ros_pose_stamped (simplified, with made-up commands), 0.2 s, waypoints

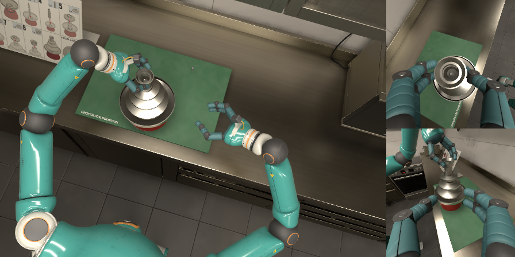R 546 -124 1176, 30 89 -35, 95 -32 0, 50, tips 0 -34 145, 12 33 147, -12 33 146. L 612 101 1167, 33 -52 -79, -92 -37 -14, 43, tips 0 30 145, 12 -33 146, -12 -28 147. Base. Camera 171 -125 2090, 33 3 -94, 30 -95 8
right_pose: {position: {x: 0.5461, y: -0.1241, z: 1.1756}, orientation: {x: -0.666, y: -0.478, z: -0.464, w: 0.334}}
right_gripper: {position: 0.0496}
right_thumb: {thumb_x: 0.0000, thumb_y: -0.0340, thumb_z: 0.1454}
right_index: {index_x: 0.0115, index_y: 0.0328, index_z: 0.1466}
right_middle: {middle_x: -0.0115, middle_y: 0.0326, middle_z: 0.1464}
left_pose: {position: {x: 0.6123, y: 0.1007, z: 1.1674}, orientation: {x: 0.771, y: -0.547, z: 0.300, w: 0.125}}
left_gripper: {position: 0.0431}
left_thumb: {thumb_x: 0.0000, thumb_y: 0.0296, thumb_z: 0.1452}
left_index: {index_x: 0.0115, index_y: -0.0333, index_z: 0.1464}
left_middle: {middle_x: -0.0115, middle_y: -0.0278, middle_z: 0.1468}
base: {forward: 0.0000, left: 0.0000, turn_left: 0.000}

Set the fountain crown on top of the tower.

right_pose: {position: {x: 0.5463, y: -0.1236, z: 1.1755}, orientation: {x: -0.666, y: -0.478, z: -0.464, w: 0.334}}
right_thumb: {thumb_x: 0.0000, thumb_y: -0.0338, thumb_z: 0.1453}
right_index: {index_x: 0.0115, index_y: 0.0333, index_z: 0.1465}
right_middle: {middle_x: -0.0115, middle_y: 0.0327, middle_z: 0.1464}
left_pose: {position: {x: 0.6110, y: 0.1013, z: 1.1594}, orientation: {x: 0.771, y: -0.547, z: 0.301, w: 0.126}}
left_gripper: {position: 0.0283}
left_thumb: {thumb_x: 0.0000, thumb_y: 0.0208, thumb_z: 0.1433}
left_index: {index_x: 0.0115, index_y: -0.0273, index_z: 0.1455}
left_middle: {middle_x: -0.0115, middle_y: -0.0192, middle_z: 0.1449}
